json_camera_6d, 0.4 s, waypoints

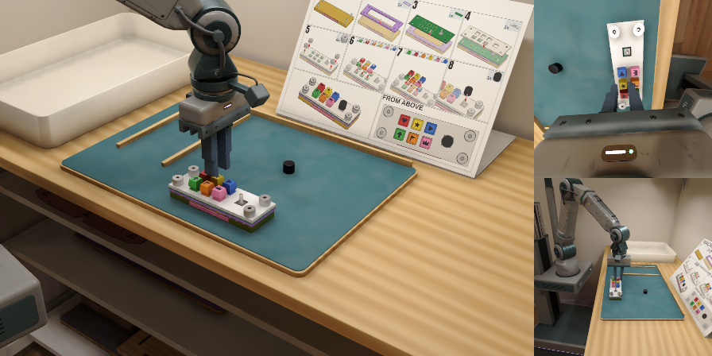R -77 -21 1142, 0 86 52, -61 41 -68, 18. Camera 1428, 0 -86 -52
{"arm": {"position": [-0.077, -0.021, 1.142], "rotation": [0.795, 0.315, -0.518, -0.606, 0.410, -0.681], "gripper": 0.018}}

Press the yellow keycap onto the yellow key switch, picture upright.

{"arm": {"position": [-0.078, -0.019, 1.144], "rotation": [0.795, 0.314, -0.519, -0.606, 0.410, -0.682], "gripper": 0.000}}
